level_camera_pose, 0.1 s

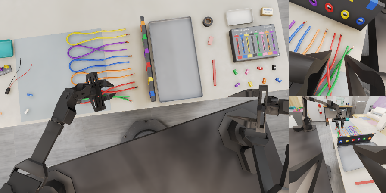R 296 732 19, -89 44 9, -3 -26 96, 66. L -135 903 92, 56 81 15, 26 0 -97, 29. Camera 982, 0 100 7, 100 0 0
R574683255411544509497474596066 L466726273556581515526500403029

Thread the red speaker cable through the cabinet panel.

L467727273556582515525500403026
